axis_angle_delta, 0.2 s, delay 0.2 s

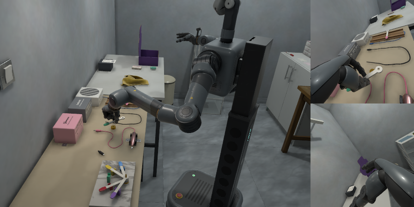R 505 -376 385, 88 40 -25, 43 -90 10, 96, tips 17 -13 122, 29 106 123, 6 107 125, -18 107 121. L 453 407 97, -2 -13 -99, -96 28 -2, 0, tips 25 -36 124, 25 -60 124, 6 -36 73, -12 -33 68. Camera -317 1296 818, 45 -76 -46, -85 -53 5

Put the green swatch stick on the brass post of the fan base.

right position: 0.1 0.0 0.0
left position: -7.0 8.9 -0.2; rotation: 0.02 0.05 -1.00 13.4; thumb: 0.1 -0.8 -0.2; index: 0.0 0.7 -0.2; middle: 0.0 0.0 0.1; ring: 0.0 0.0 0.1
